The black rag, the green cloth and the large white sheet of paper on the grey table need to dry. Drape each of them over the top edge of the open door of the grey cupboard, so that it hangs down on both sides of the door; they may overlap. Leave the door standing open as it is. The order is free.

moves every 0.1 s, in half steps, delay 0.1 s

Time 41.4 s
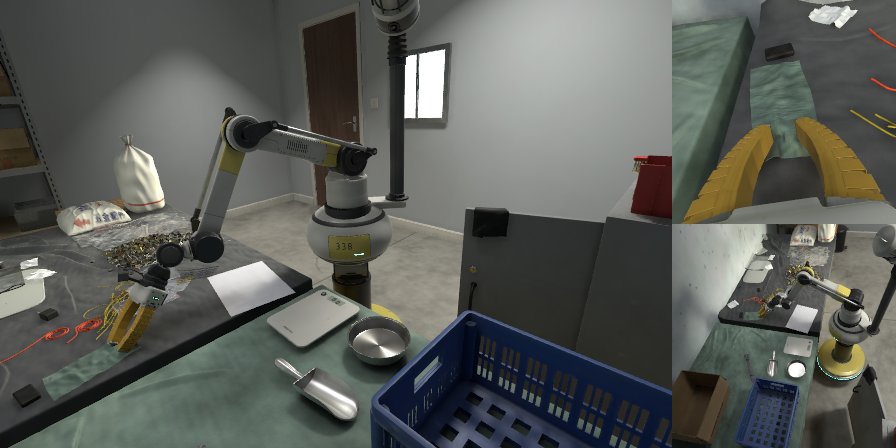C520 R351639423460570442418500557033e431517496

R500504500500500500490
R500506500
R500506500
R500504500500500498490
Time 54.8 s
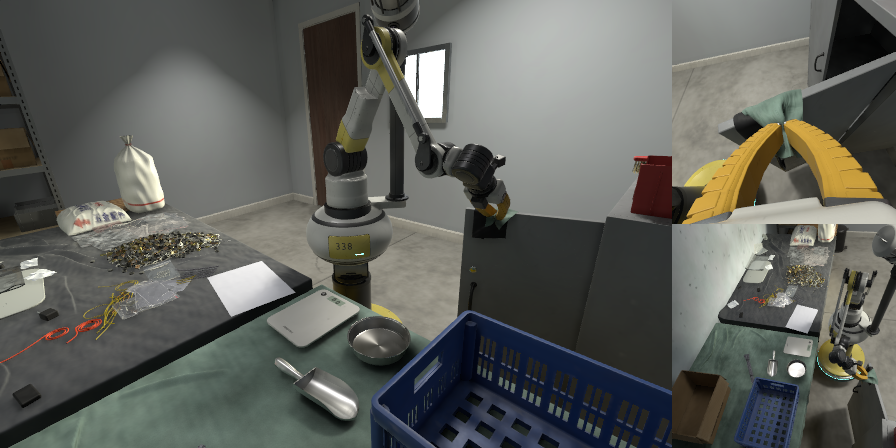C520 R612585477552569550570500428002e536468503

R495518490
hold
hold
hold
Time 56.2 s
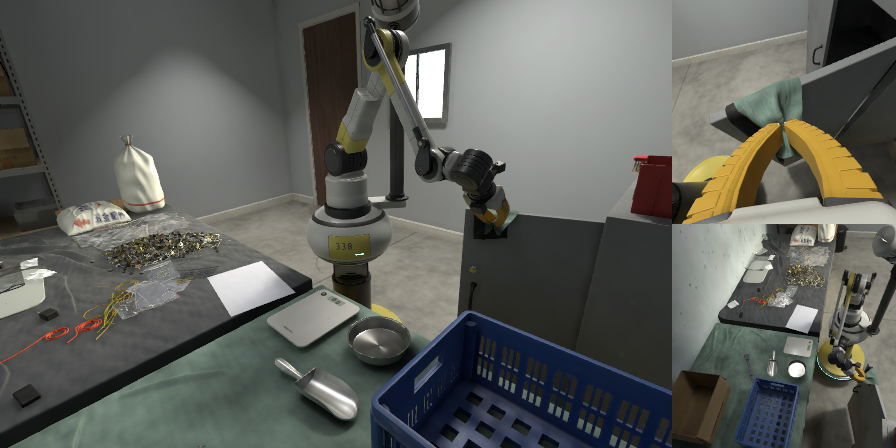C520 R611587475551571549569500428002e536469502

R500500500500500500540
R500500500500500500540
R500500500498500500527
hold
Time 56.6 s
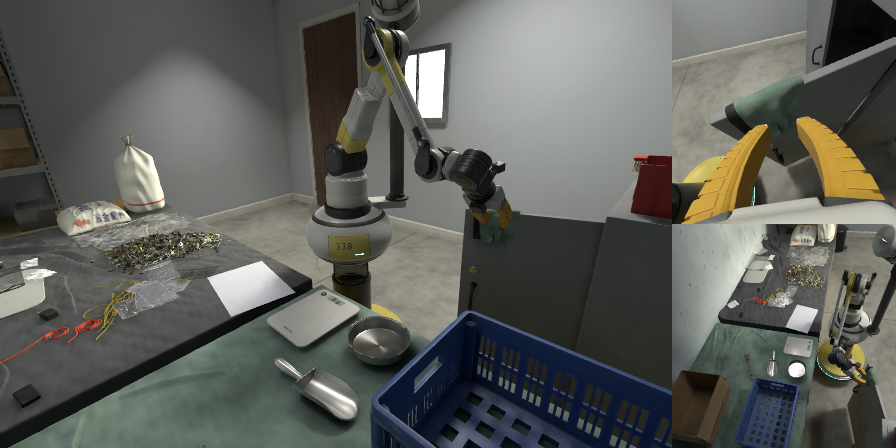C520 R611587475551571549569500428043e536469502

R500500500500500500500
R496494494
R487482479
R478464463500502500500
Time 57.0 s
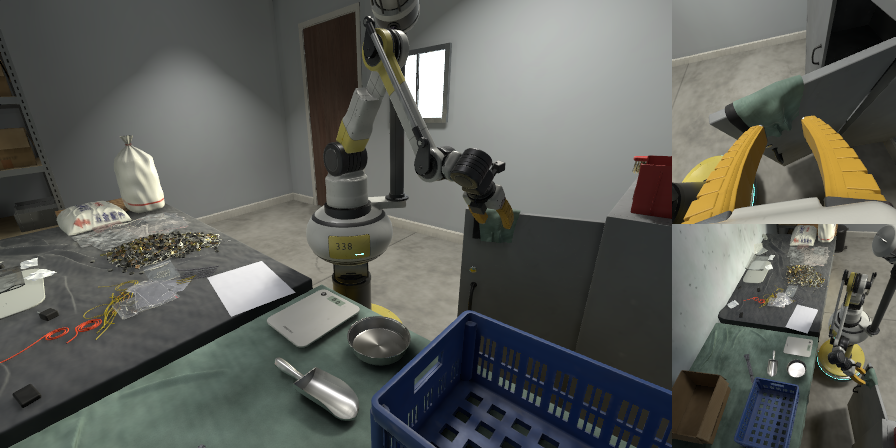C520 R610586474551571549569500428051e535468503

R473442454500508500500
R471428452500512500500
R474422458500516498500
R484434469500516498500
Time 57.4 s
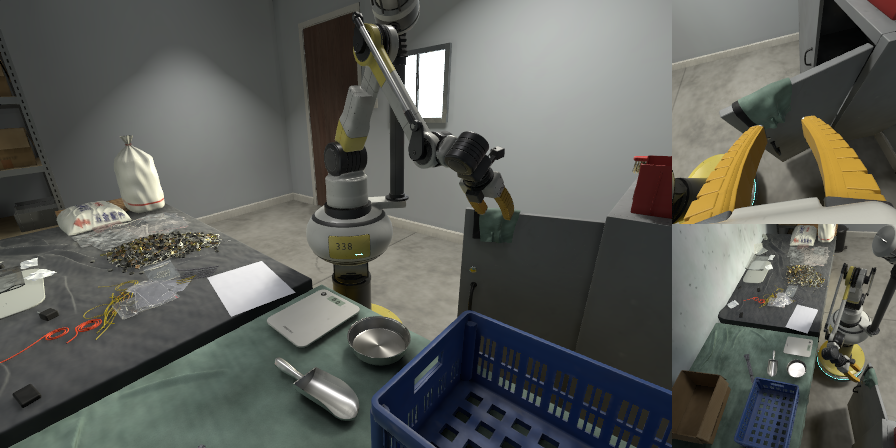C520 R604573464554571545564500423051e526463509

R489452479500512500500
R495470488500508500500
R498488494
hold
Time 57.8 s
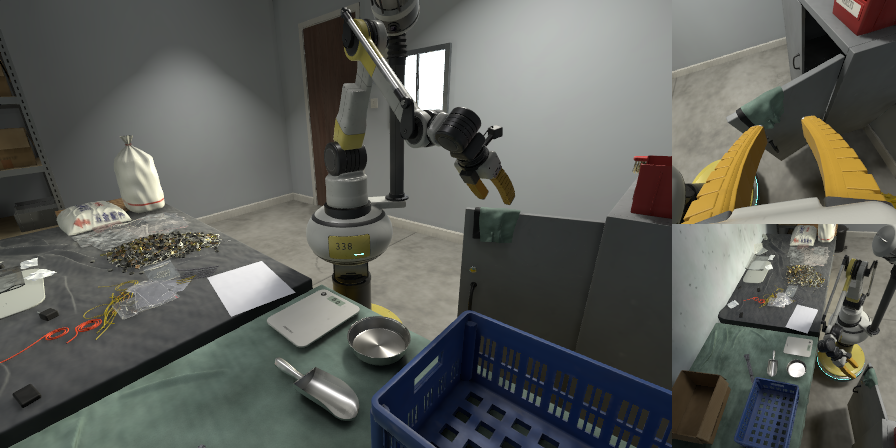C520 R602563460557571541558500419051e523460513

hold
R488504491500508502500
R475506481502516508500
R462508470503522512500
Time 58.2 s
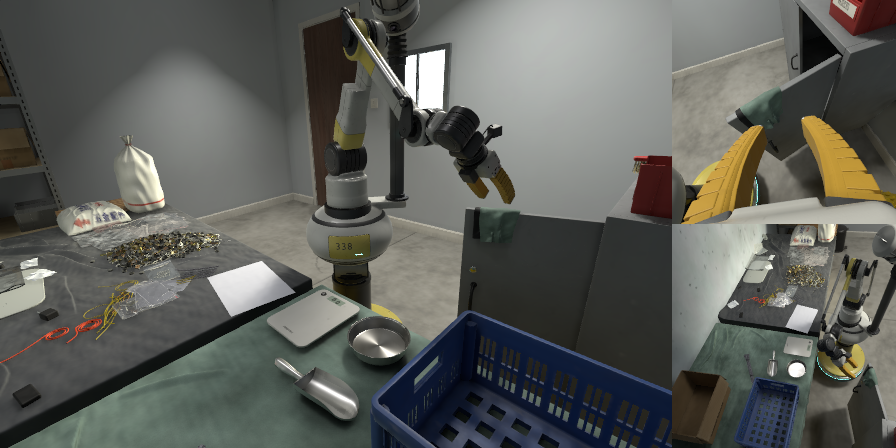C520 R600564459558572539555501416051e522459514

R454512461503530514500
R446512459503534514500
R442510461503534516500
R442512461503534516500
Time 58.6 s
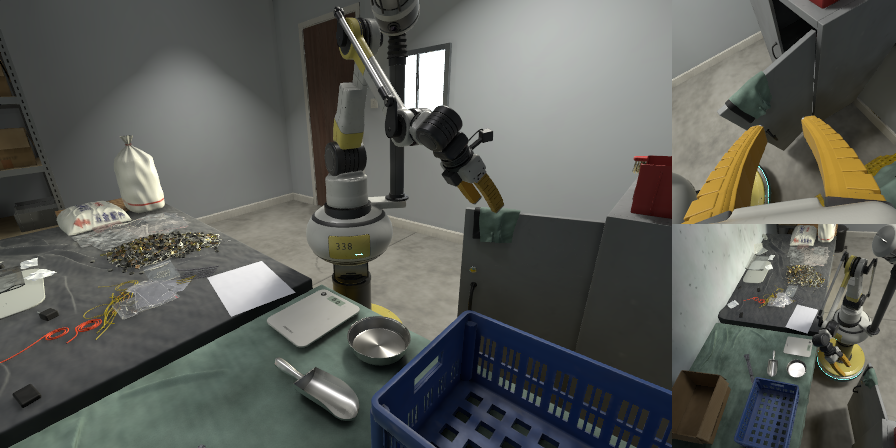C520 R589566451558577528534508406051e517458515

R440512463503534514500
R438510466503534514500
R438508468503534514500
R436508468503536514500
